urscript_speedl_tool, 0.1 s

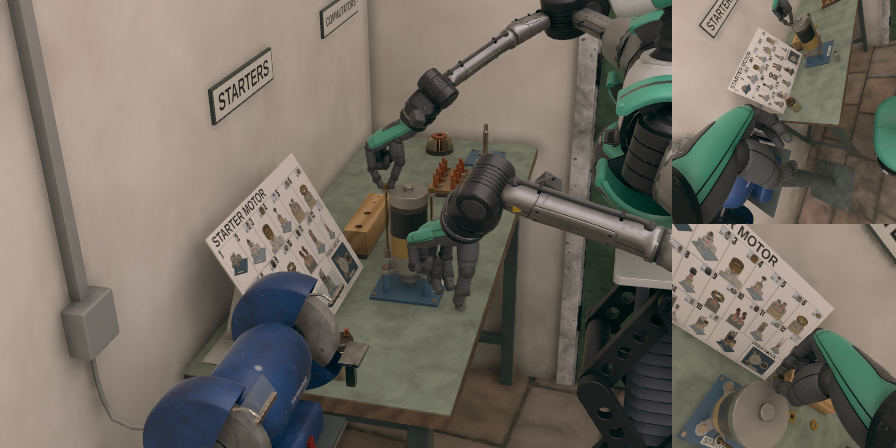R 62 715 1658, 0 100 0, -96 0 29, 0, tips 14 36 124, 16 56 125, 7 43 69, -10 40 62, -21 40 56. L 124 613 1045, 0 100 1, 38 1 -92, 24, tips 15 -27 124, 23 -67 125, 6 -66 125, -10 -41 66, -21 -39 60. Base. Camera 956, -2 44 90, 100 5 0

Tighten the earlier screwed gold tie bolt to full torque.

speedl(in_tool([0.000, 0.000, 0.000, 0.00, 0.01, 0.67]), a=5) # right
rq_move(255) # right
set_thumb([0.000, 0.000, 0.000]) # right
set_index([0.000, 0.000, 0.000]) # right
set_middle([0.000, 0.001, -0.013]) # right
set_ring([0.000, 0.000, -0.012]) # right
set_little([0.000, 0.000, 0.000]) # right
speedl(in_tool([0.000, 0.000, 0.000, 0.00, 0.00, 0.00]), a=5) # left
rq_move(190) # left
set_thumb([0.000, 0.000, 0.000]) # left
set_index([0.000, 0.000, 0.000]) # left
set_middle([0.000, 0.000, 0.000]) # left
set_ring([0.000, 0.000, 0.000]) # left
set_little([0.000, 0.000, 0.000]) # left
set_base([0.000, 0.000, 0.00])
